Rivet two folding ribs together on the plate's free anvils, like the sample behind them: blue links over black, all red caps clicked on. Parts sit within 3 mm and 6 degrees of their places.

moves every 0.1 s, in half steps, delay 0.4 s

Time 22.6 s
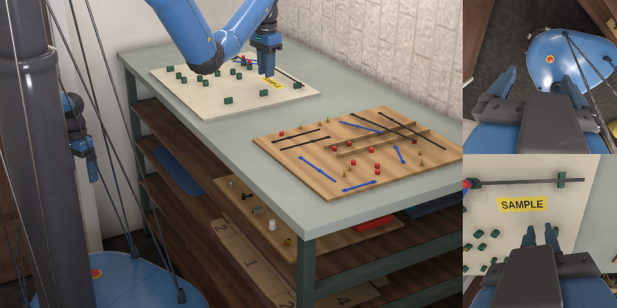C528 R526674690501600501557500418022e482635626 L380740667500600500579500439094e340635615

R581500403498502499500
R581500403
R581500403501502498500
R580498402501502498500
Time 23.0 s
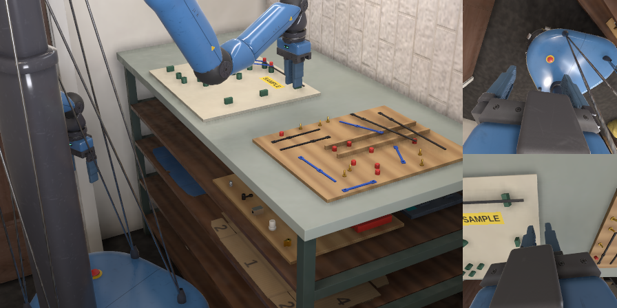C528 R545674668501600501557501418022e487638616 L380740667500600500579500439094e340635615

R580498400
R580500400498502499500
R578500400
R576500399499502497500
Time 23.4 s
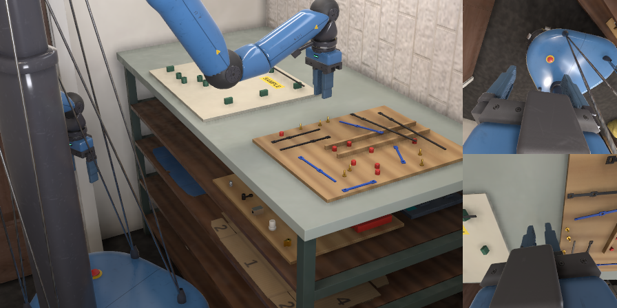C528 R562674647501600502555501417022e494637609 L380740667500600500579500439094e340635615

R576498399
R576498399501502498500
R574498399
R569498403
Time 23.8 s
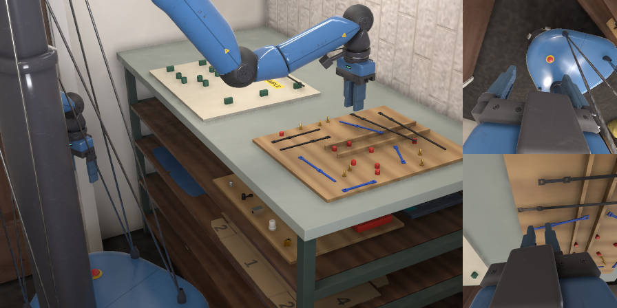C528 R580674624502600501554500416022e504633602 L380740667500600500579500439094e340635615

R564500410499502497500
R556506422
R545510435
R536512451500502500500
